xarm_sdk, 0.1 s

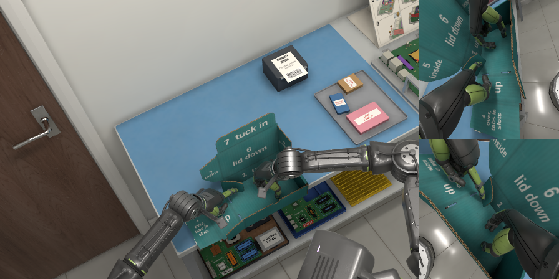R 485 31 872, -16 -13 -98, 80 56 -21, 31, tips 14 24 124, 24 70 125, 6 70 126, -10 40 66, -22 39 59. L 449 211 867, -9 8 -99, -72 68 12, 0, tips 32 -82 89, 30 -144 95, 6 -40 64, -10 -37 59, -22 -37 55. Base. Camera -195 181 2231, 56 -1 -83, -20 -97 -13
right.set_servo_cartesian([484.6, 31.3, 871.7, -168.1, 0.5, 125.1])
right.set_gripper_position(277)
right.move_thumb(14.5, 23.9, 124.4)
right.move_index(23.6, 70.0, 125.0)
right.move_middle(6.4, 70.5, 125.5)
right.move_ring(-9.8, 40.2, 65.7)
right.move_little(-21.7, 38.7, 59.4)
left.set_servo_cartesian([449.5, 211.1, 867.3, 172.9, -0.2, -133.5])
left.set_gripper_position(0)
left.move_thumb(31.9, -81.8, 88.9)
left.move_index(29.6, -144.4, 94.9)
left.move_middle(5.7, -40.3, 63.9)
left.move_ring(-9.7, -37.3, 59.1)
left.move_little(-22.0, -37.1, 54.7)
base.move(0.0, 0.0, 0.0)

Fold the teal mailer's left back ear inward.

right.set_servo_cartesian([484.0, 29.5, 862.5, -167.1, 0.7, 125.0])
right.set_gripper_position(349)
right.move_thumb(14.6, 23.8, 124.4)
right.move_index(25.6, 85.1, 126.2)
right.move_middle(6.4, 69.6, 125.5)
right.move_ring(-9.8, 40.1, 65.5)
right.move_little(-21.0, 38.8, 58.9)
left.set_servo_cartesian([463.9, 199.6, 867.3, 172.5, 0.0, -130.0])
left.move_thumb(31.8, -81.9, 88.7)
left.move_index(22.6, -142.4, 98.9)
left.move_middle(5.7, -40.3, 63.8)
left.move_ring(-9.6, -37.4, 59.3)
left.move_little(-21.7, -37.1, 55.1)
base.move(0.0, 0.1, 0.0)
